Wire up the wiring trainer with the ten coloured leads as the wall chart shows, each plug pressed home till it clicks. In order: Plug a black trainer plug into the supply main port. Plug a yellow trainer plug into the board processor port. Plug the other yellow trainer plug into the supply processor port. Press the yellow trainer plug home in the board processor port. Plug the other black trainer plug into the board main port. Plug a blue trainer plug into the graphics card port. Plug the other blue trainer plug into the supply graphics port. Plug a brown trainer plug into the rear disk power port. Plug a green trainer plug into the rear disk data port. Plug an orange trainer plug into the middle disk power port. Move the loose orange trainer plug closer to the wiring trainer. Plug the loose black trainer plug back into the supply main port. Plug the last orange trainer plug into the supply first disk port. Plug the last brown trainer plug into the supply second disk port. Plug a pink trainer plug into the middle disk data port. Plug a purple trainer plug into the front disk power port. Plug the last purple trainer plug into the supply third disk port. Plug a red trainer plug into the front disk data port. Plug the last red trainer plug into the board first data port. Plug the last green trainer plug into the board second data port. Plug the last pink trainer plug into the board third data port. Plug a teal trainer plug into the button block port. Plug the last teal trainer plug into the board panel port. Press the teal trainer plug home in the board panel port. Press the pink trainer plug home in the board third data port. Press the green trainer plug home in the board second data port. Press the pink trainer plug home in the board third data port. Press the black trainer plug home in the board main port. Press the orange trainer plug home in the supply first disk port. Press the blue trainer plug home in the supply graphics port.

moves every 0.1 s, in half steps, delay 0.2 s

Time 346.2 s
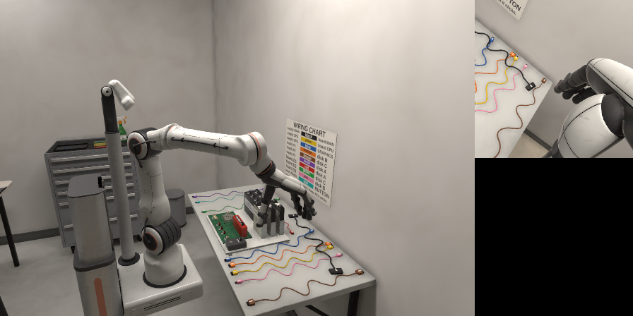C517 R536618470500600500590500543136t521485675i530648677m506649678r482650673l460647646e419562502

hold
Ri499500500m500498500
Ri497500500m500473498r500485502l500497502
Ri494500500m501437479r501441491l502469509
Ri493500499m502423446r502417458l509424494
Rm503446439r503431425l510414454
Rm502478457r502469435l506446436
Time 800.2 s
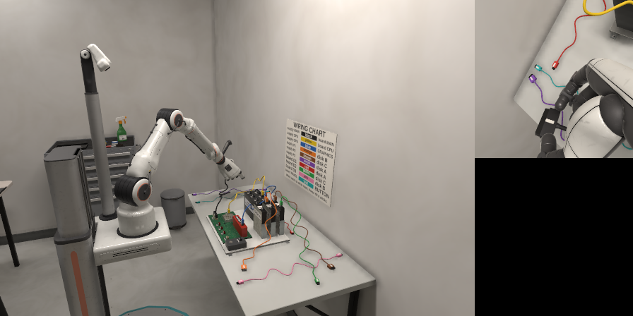C517 R497658705516539591563567460028t524532656i523599657m509564589r486561579l469560572e423555585

R501474473531524532500
R503474474529524531500
R500480477524520524500
R499486482519516518500
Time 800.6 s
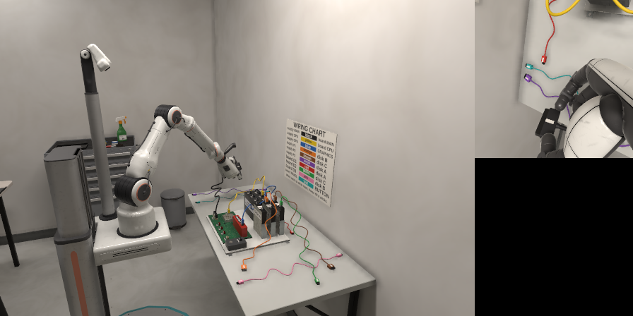C517 R499650700528521594534589470028t524532656i523599657m509564589r486561579l469560572e422550579

R499492489511508512500
R498496493
R498498496502500501500
R498496496502500501500
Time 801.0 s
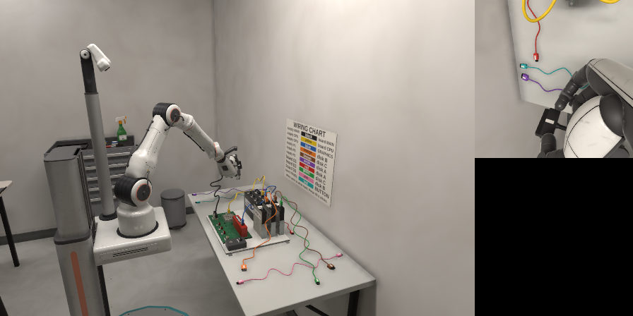C517 R500648697536514592520596478028t524532656i523599657m509564589r486561579l469560572e422548576

hold
R498496496502502501500
R498496496503502502500
hold
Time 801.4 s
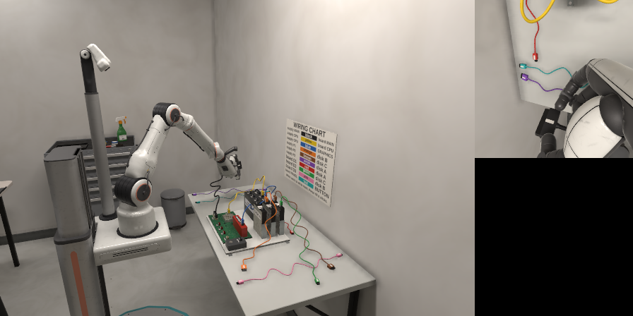C517 R500647697536513592519596479028t524532656i523599657m509564589r486561579l469560572e422548575

R500498497502500501500
R500496497502502501500
R498496496
R498496496502502501500
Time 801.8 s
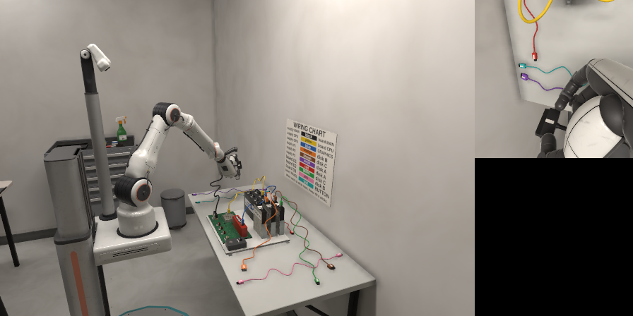C517 R500647696537512592518596480028t524532656i523599657m509564589r486561579l469560572e422547575

hold
R498496496503500502500
R498496496503502502500
R499496494
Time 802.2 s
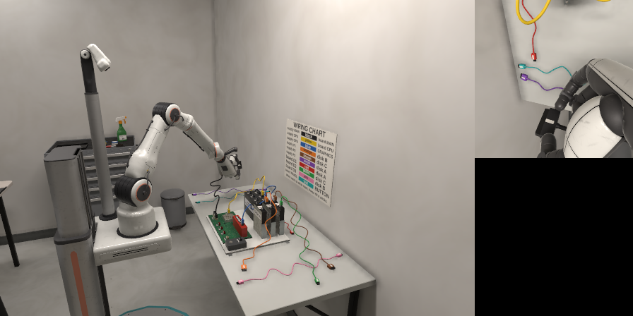C517 R500647696538512592516597481028t524532656i523599657m509564589r486561579l469560572e422547575

R498496496502502501500
R498496496
R500496497503502502500
R499496494
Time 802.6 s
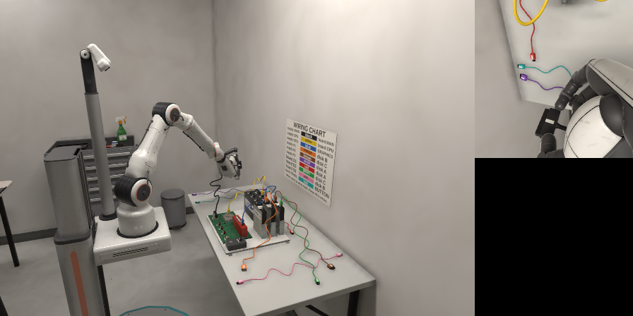C517 R500647696539511591514597482028t524532656i523599657m509564589r486561579l469560572e422547575

R499496494502502501500t500520492
R498496496502502501500
hold
R498496496502500501500
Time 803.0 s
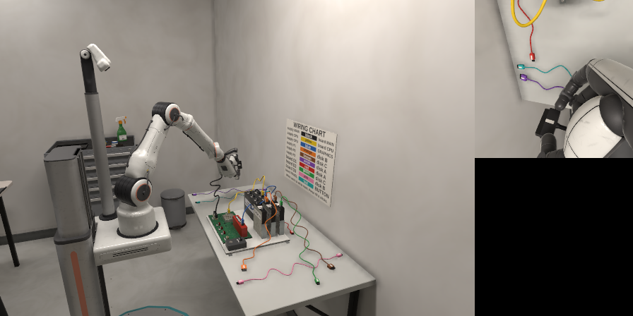C517 R500646695540510591513598483028t524532656i523599657m509564589r486561579l469560572e421547574

hold
R500498497
R498498499
hold
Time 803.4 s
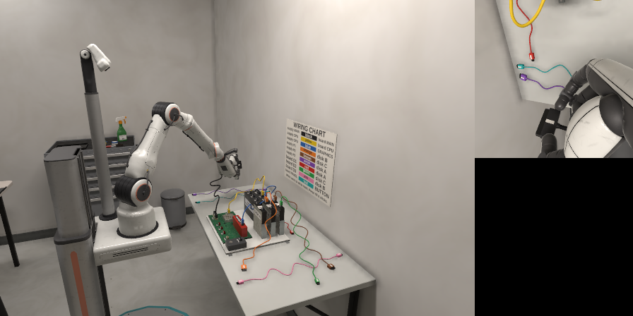C517 R500646695540510591512598484028t523532655i523599657m509564589r486561579l469560572e421547574

R500496497502500501500
R500496497
R498496496502500501500
R498496496500500503500
R499496494502500504500
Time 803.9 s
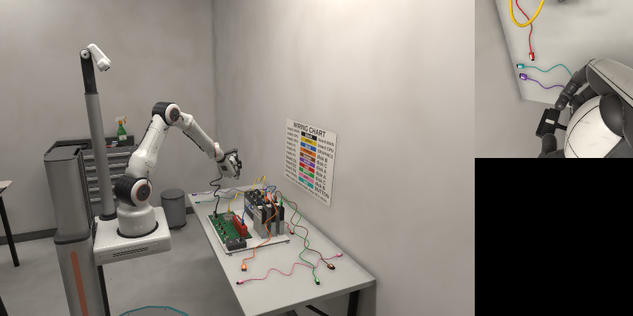C517 R500646695541510591512598484028t523532655i523599657m509564589r486561579l469560572e422547574

R501496496502500504500
R501496496502502504500
R499494494503502505500
R498492493505504507500
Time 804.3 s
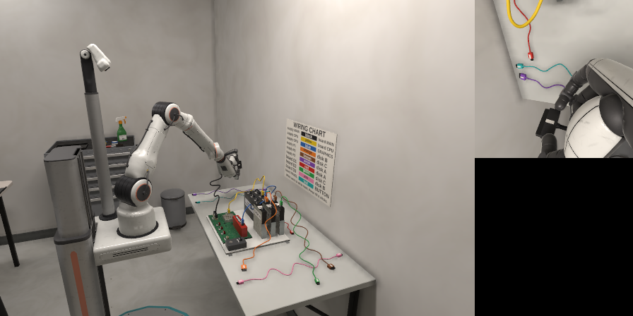C517 R500646695541509591510598486028t523532655i523599657m509564589r486561579l469560572e422546574

R502490488510508513500
R502486481517514521500
R504482475523518529500
R503478474526522531500
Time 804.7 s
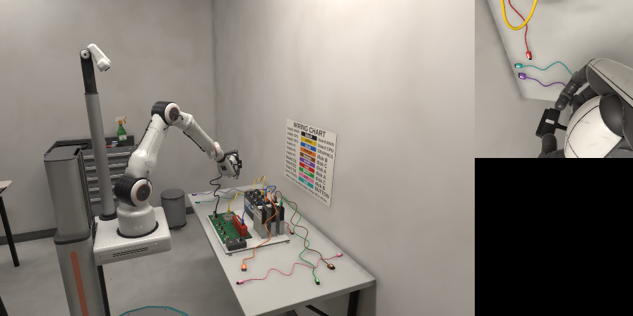C517 R501645694545507589504599490028t523532655i523599657m509564589r486561579l469560572e421546573

R504480472528522532500
R507482472528522532500
R508480471528522532500
R506482469527522534500
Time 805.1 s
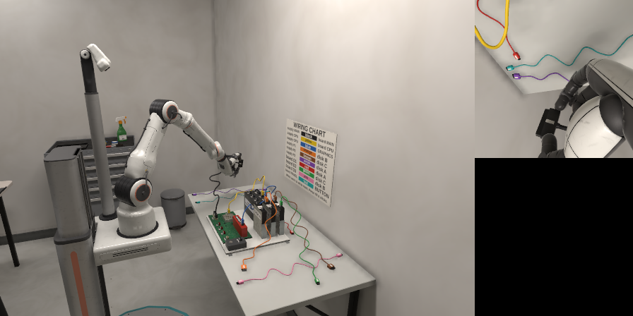C517 R503641688557503582482598510028t523532655i523599657m509564589r486561579l469560572e421543568

R508482468527522534500
R509482469528522532500
R509484469528522532500
R511486467528522532500
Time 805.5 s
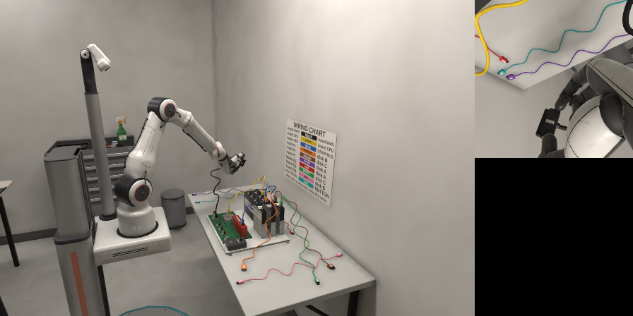C517 R505638682569503573463588531028t523532655i523599657m509564589r486561579l469560572e420540564

R510486465527522534500
R514486463527522534500
R514490463527520534500
R515494461528520532500
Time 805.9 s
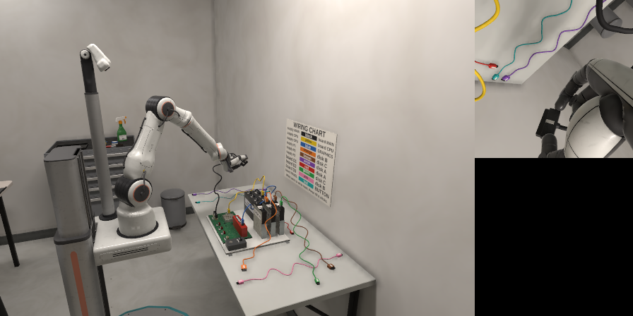C517 R508635674580510560449565557028t523532655i523599657m509564589r486561579l469560572e419539559

R517494460528522532500
R519496457527522534500
R522500456527522534500
R524504450527522534500
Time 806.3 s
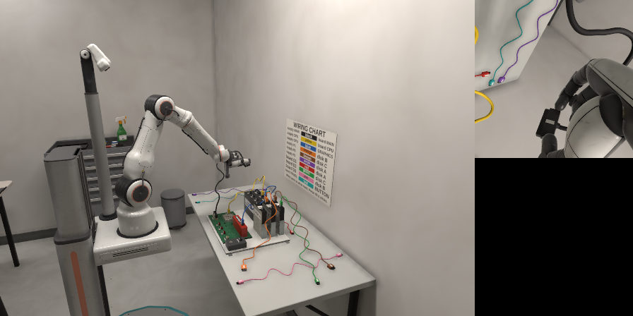C517 R512634666584520550447537576028t523532655i523599657m509564589r486561579l469560572e420537556

R532512441524524531500
R539522431519524528500
R542536431513522523500
R541552436503518518500
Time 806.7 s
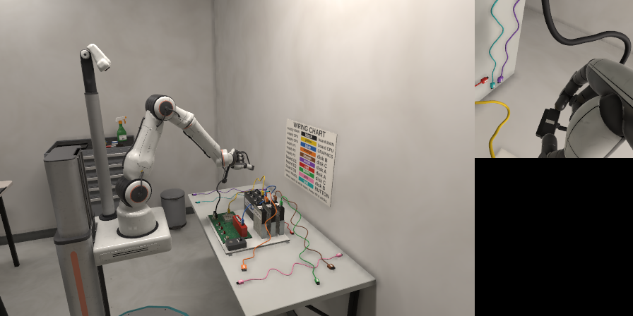C517 R517636657585532542453511587028t523532655i523599657m509564589r486561579l469560572e422537552

R533562452496512512500
R521558473494508508500
R509550489
R502536497498502503500
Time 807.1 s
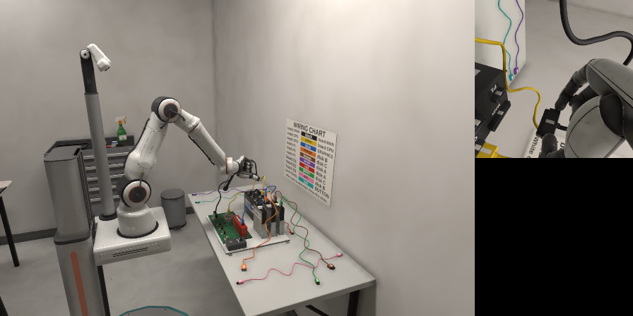C517 R526646642584544532465498594028t523532655i523599657m509564589r486561579l469560572e428540552

R500524500498500503500
R499514502
R497510500499500502500
R498506499
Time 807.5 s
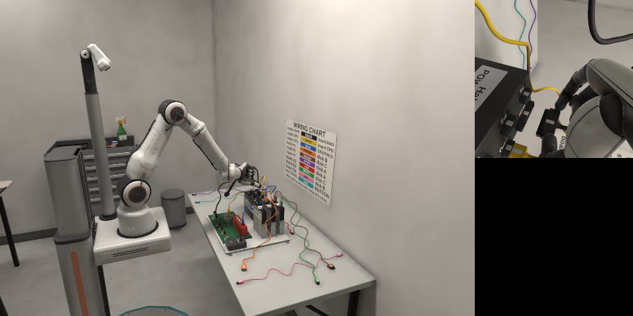C517 R528657641583548529467499595028t523532655i523599657m509564589r486561579l469560572e433543555

hold
hold
hold
R497502498499500502500
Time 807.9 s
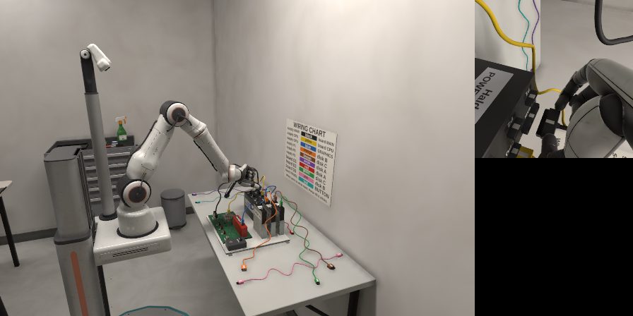C517 R528659641582549529467500595028t523532655i523599657m509564589r486561579l469560572e434544556

R497506498500500503500
R498508499
R500508497502500501500
R500508497500500503500
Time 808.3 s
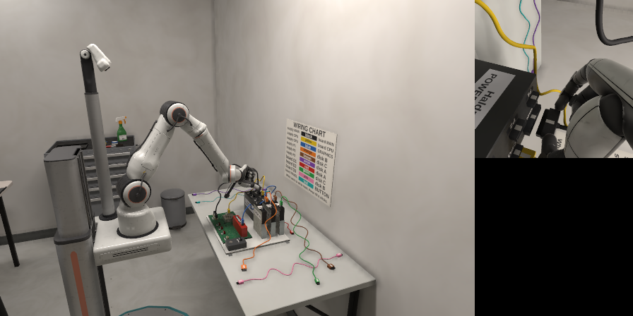C517 R528660641582550529467499594028t523532655i523599657m509564589r486561579l469560572e434544556

R500504497
R498502499
R498502499
R498502499
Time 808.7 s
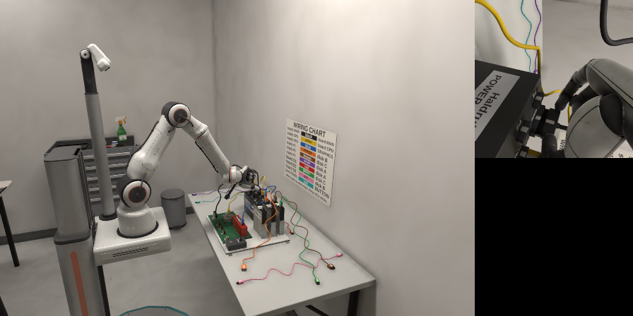C517 R528662641581551529467499595028t523532655i523599657m509564589r486561579l469560572e436545556

R498504496
hold
hold
hold
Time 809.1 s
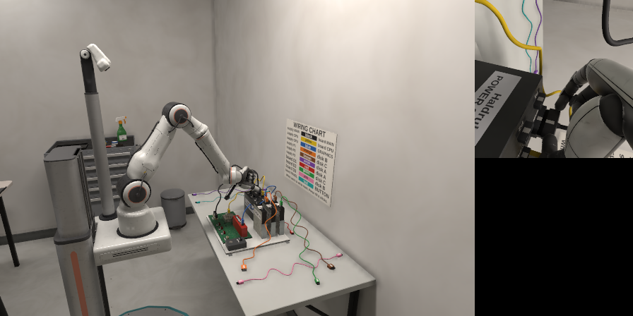C517 R528663641581551529467499594028t522533655i523599657m509564589r486561579l469560572e436545557

R500502497502500504500
R500504497501500508500
R500508497501500508500
R500514497503500505500
R499516494505500504500
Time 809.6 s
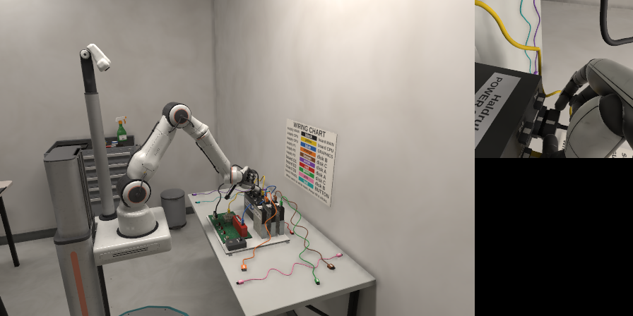C517 R528663641579553529467497594028t521532655i523599657m509564589r486561579l469560572e436545557

R499518494
R498520496
R498520496t506521494i504479492
hold
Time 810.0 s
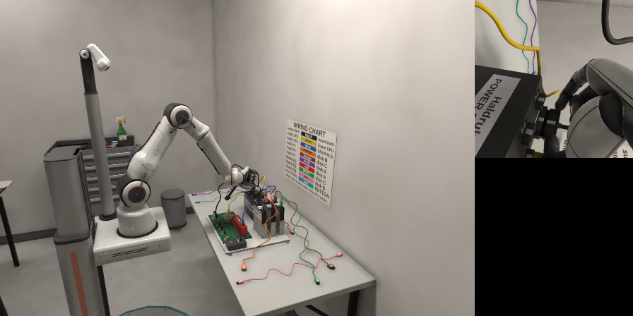C517 R528664641579554531468493594028t519533654i523600657m509564589r486561579l469560572e438546557

hold
R498512496497500500500
R498508496496500499500
R498508496
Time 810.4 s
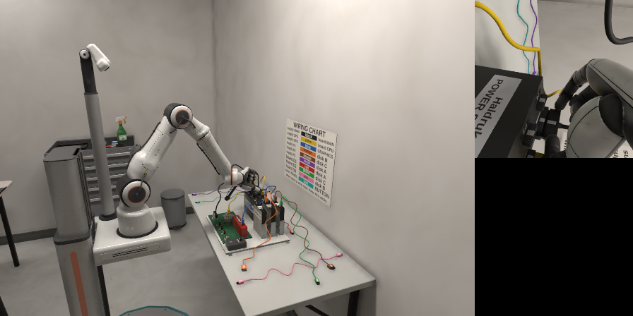C517 R528664641579554530468494594028t518533654i524600657m509564589r486561579l469560572e438546557

R498508496
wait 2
R498510496507500501500
R498512493514500501500
R498516493513500500500
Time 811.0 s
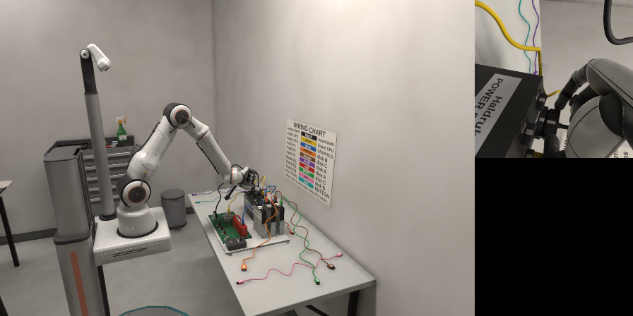C517 R528664641579553529468495595028t519533655i524600657m509564589r486561579l469560572e437546557

R499516494509498502500
R499518494503498502500
R500520497
hold
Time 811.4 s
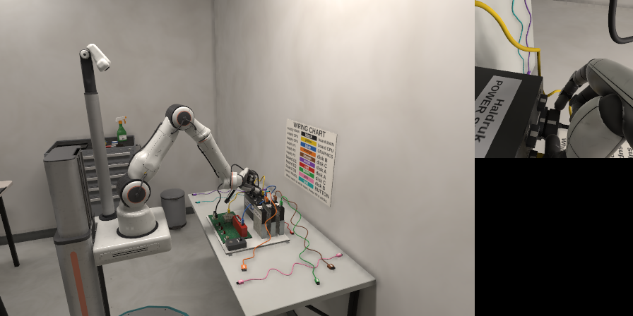C517 R528664641579551534468487594027t518533654i524600658m509564589r486561579l469560572e440548557

R500514497
R500508497497500500500
R500502497496500499500
hold
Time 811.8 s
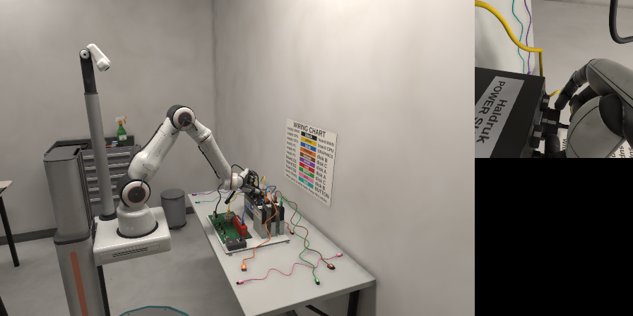C517 R528665641579551534468487594027t518533654i524600658m509564589r486561579l469560572e441548557

hold
hold
R497500498
R497498498t505515496i502483494m500499504r500499502l501499502
R497498498500500500500t504505500i500494498m500497510r500497509l501498504
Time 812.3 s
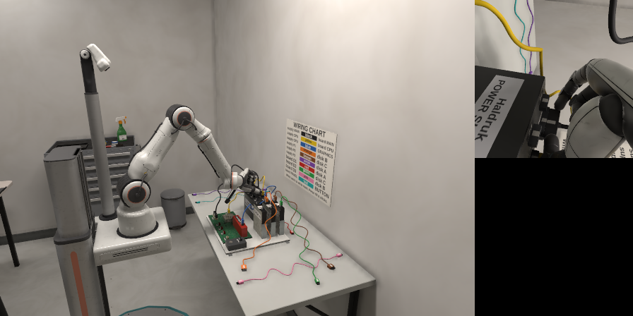C517 R528665641579551533467489594027t520533655i524600658m509564589r486561579l469560572e440548557

Rt503498502i499502501m500500511r500498509l501497510
R495498496t503497502i498503501m500500509r500498511l500498506
R491494495i498504501m500500507
R486488492m500499505r500499504l500500502
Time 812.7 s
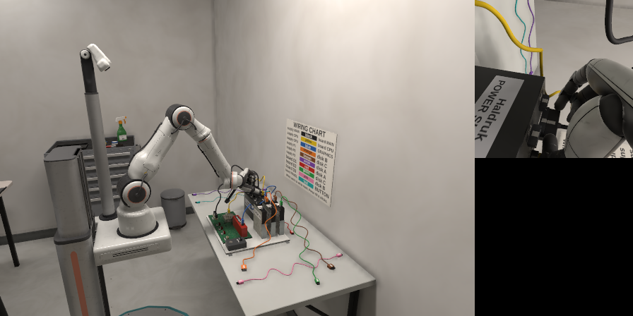C517 R528665641579551533467490594027t522533656i524600658m509563600r486559588l470556579e439548557

R479484488i500501500r500500502
R477480481i500499500l501500502
R477478477l501500502
R485484483
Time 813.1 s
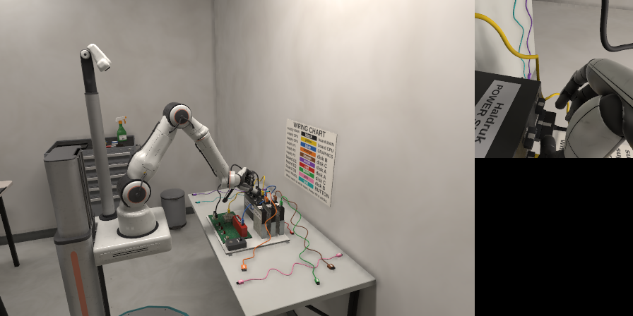C517 R525663640579551533467490594031t523530657i523603659m509562605r486557593l469556582e437546556

Rl500499502
hold
hold
hold
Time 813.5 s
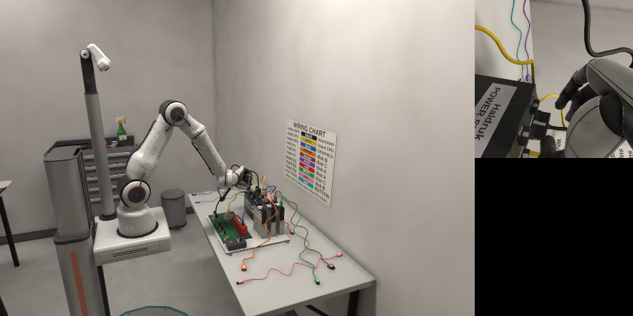C517 R522660637579551533467489594031t523530657i523602659m509562606r486557594l470556584e434543553

hold
R496486489498500499500t501505497i501495497
R495476481497498495500
R496464476490492487500i501496498
R497460478481484479500t500502500i500496500
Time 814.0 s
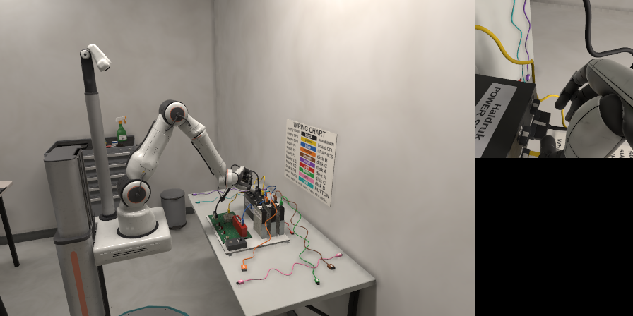C517 R522660636580551533467490594029t523531657i523601658m509562606r486557594l469555585e433542553

R499458482474480474500t500502500
R500464484468478472500t500503500i500499500r500500499
R500468487467476471500t501508498i501495498m500500496r500500496l501501497
R499472489468476472500t500501500i500499500m499500500r499500500l501500500
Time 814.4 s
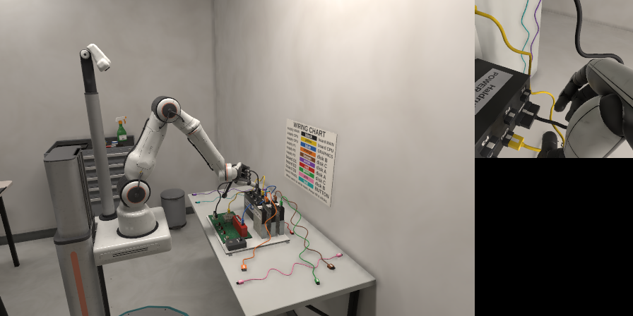C517 R522652632583544536458507590022t524536655i524595656m509562606r486557594l469555585e427538548

R499476489468478472500t500503499i501495499m500500498r500500498l501500498
R499476489468478472500t500497501i500502501m500500502r500500502l500500502
R499478489468478472500l500500501
R499480489470478471500t500498501i499503501m500500502
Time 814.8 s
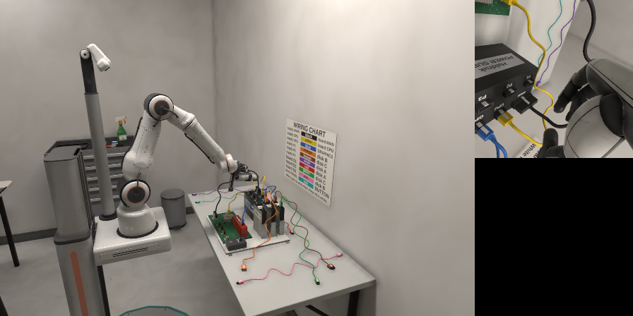C517 R522645630585534541448538576016t524540654i524593656m508562604r486557593l470555584e421535544

R497482490470478471500
R497482490467478471500
R497482490467480471500
R499482489470480471500
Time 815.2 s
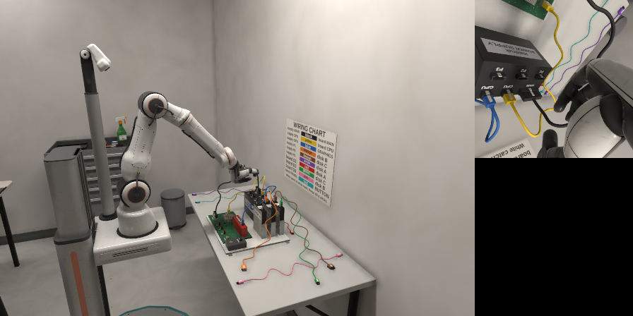C517 R522641628583525549448566554019t524538655i524595657m509562605r486557594l470555585e416533542

R497486490470478471500
R497488490470478471500
R497488490468480469500
R497488488468480469500
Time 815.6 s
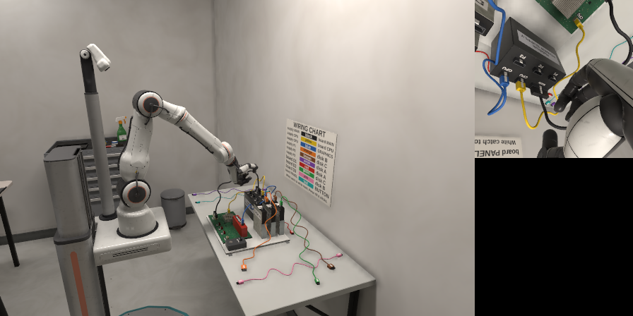C517 R521637627580519556457585532019t524538655i524595657m509562605r486557594l470555585e412532541

R496488489471480469500
R499490489471480469500
R497490490471478469500
R496490489471478469500
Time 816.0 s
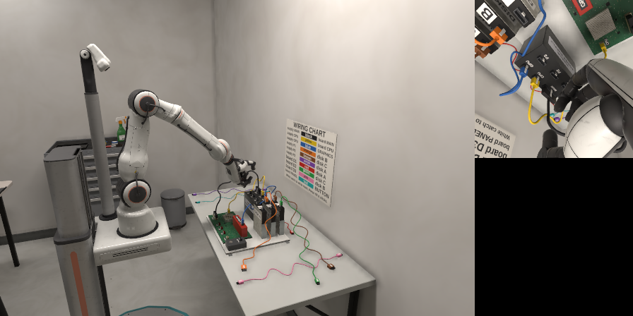C517 R520634625573515566479598501019t524538655i524595657m509562605r486557594l470555585e408531539

R496494486471478469500
R497494488471478469500
R497494488471480469500
R497494488471478469500
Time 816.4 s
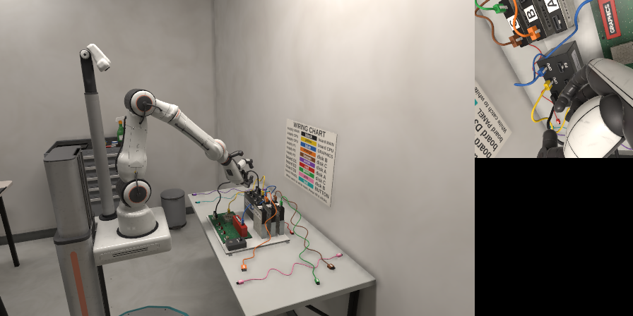C517 R519632624564514575505597478019t524538655i524595657m509562605r486557594l470555585e405530538

R497496488471478469500
R497498488474478469500
R496496489474476469500
R496498486474474469500
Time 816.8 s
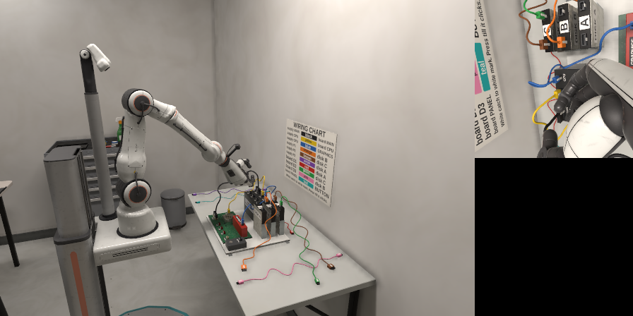C517 R519631622555518581528588462019t524538655i524595657m509562605r486557594l470555585e404530537

R497496485474476469500
R494498485474476469500
R496498486474474469500
R496500486475474470500
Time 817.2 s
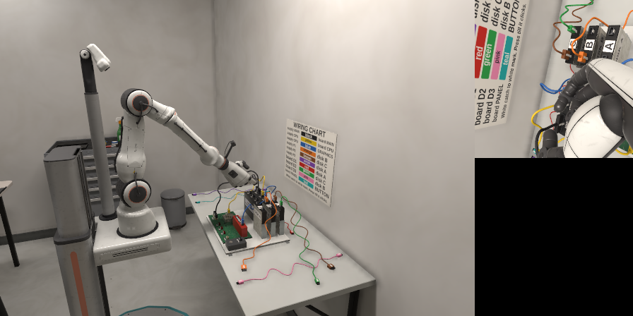C517 R517631620543524587559566453019t524538655i524595657m509562605r486557594l470555585e403530536

R496500486476474469500
R493502487476472469500
R493502487475472470500
R493502487477472471500
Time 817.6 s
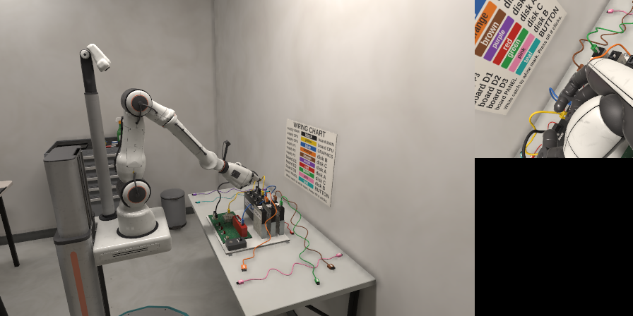C517 R515631618531533589581540457019t524538655i524595657m509562605r486557594l470555585e403530536

R493502487478472473500
R494504488481474475500
R495504491488478480500
R493504492490482484500
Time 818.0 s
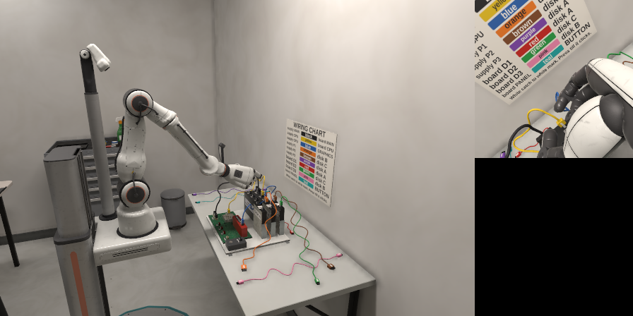C517 R513633615520543588595513471019t524538655i524595657m509562605r486557594l470555585e405530535

R495502493493488489500
R497500495495492493500
hold
hold
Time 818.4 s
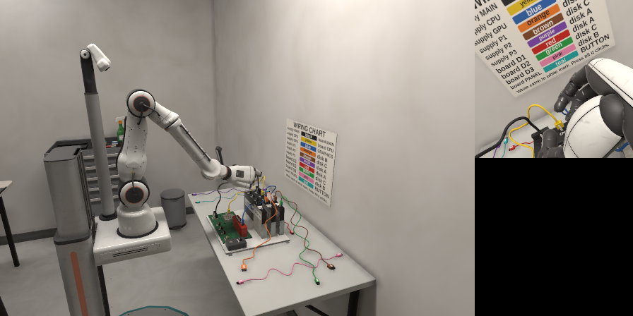C517 R512634614514548586599500484019t524538655i524595657m509562605r486557594l470555585e407530535

R500500500
hold
hold
B500494500
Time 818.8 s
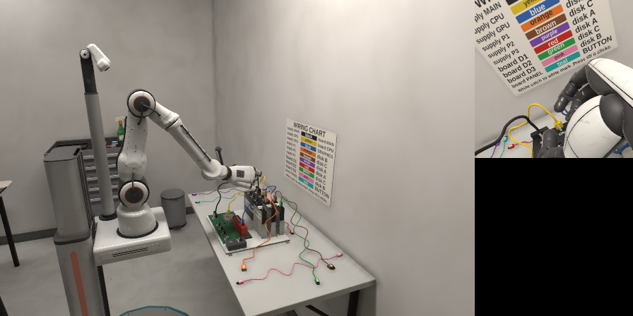C517 R512634614513549586599498486019t524538655i524595657m509562605r486557594l470555585e408530535

B500484500
B499472501
R501498493 B499461501
B499451501
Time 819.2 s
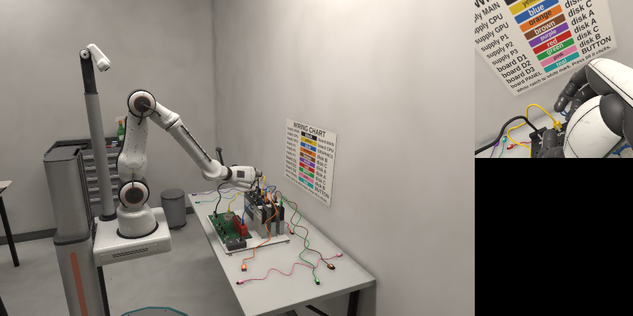C517 R512634613513550586599498486019t524538655i524595657m509562605r486557594l470555585e409530532

B499444500
B498439500
B498435501
B498434501
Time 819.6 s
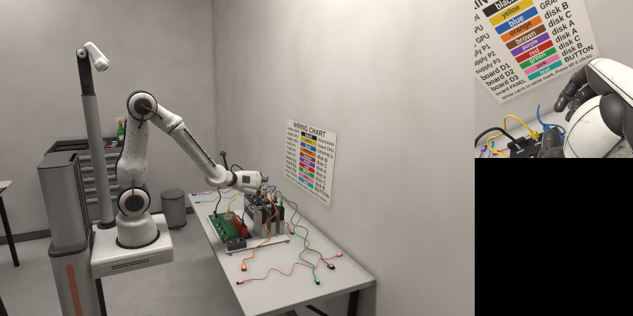C517 R519634592513549586599498486019t524538655i524595657m509562605r486557594l470555585e415530514

B498435501
B499439501
B499444501
B499449501
